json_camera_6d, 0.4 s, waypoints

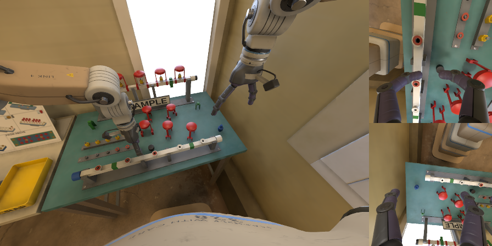R 166 -56 416, -1 66 75, -93 27 -24, 126, tips 0 -74 146, 0 74 147. L -197 103 534, 0 66 75, -42 -68 60, 30, tips 0 24 130, 0 -23 131. Base. Camera 588, 0 -66 -75
{"right": {"position": [0.166, -0.056, 0.416], "rotation": [0.362, 0.705, -0.610, -0.932, 0.269, -0.241], "gripper": 0.126, "thumb": [0.000, -0.074, 0.146], "index": [0.000, 0.074, 0.147]}, "left": {"position": [-0.197, 0.103, 0.534], "rotation": [-0.906, 0.320, -0.278, -0.424, -0.682, 0.596], "gripper": 0.030, "thumb": [0.000, 0.024, 0.130], "index": [0.000, -0.023, 0.131]}, "base": [0.000, 0.000, 0.000]}

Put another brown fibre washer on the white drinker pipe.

{"right": {"position": [0.165, -0.056, 0.416], "rotation": [0.362, 0.705, -0.610, -0.932, 0.270, -0.241], "gripper": 0.126, "thumb": [0.000, -0.074, 0.146], "index": [0.000, 0.074, 0.147]}, "left": {"position": [-0.345, 0.110, 0.605], "rotation": [-0.696, 0.541, -0.473, -0.718, -0.522, 0.459], "gripper": 0.029, "thumb": [0.000, 0.024, 0.130], "index": [0.000, -0.023, 0.131]}, "base": [0.000, 0.000, 0.000]}
